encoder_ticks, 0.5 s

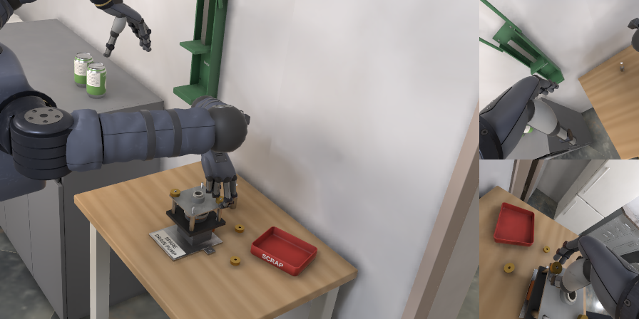R joints 91 20 -110 82 84 -106 165, 536 -179 133, 0 0 -100, -23 -97 0, 27, tips 15 26 124, 23 68 125, 7 68 125, -10 40 66, -21 39 59. L joints 101 51 -69 122 76 -98 67, 478 180 403, 0 0 -100, -100 0 0, 96, tips 15 12 123, 21 -106 124, 4 -106 125, -13 -107 122, -28 -104 102. Torso joints 786. Camera -302 -1082 958, 61 62 -50, 76 -64 12
3079,2274,791,2978,3004,845,3921,27,15,26,124,23,68,125,7,68,125,-10,40,66,-21,39,59,3194,2632,1258,3436,2913,933,2808,96,15,12,123,21,-106,124,4,-106,125,-13,-107,122,-28,-104,102,786

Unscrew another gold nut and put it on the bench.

3111,2309,754,3095,2902,908,3779,5,15,36,122,23,62,124,7,63,124,-10,41,65,-21,39,59,3195,2631,1258,3436,2914,931,2808,96,15,12,123,21,-106,124,4,-106,125,-13,-107,122,-28,-104,102,785
